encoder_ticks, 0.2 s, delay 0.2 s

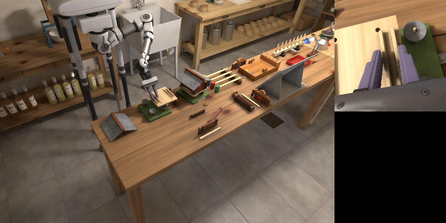R joints -95 105 109 139 141 40 -72, 666 158 935, 70 0 -71, 1 -100 1, 24. Torso joints 681. Base. Camera 1656 -376 1873, -61 39 -69, 54 84 0
968,3242,3291,3626,3653,2504,1224,24,681,0,0,2048

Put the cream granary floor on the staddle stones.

1002,3213,3286,3652,3680,2570,1190,12,680,0,0,2048
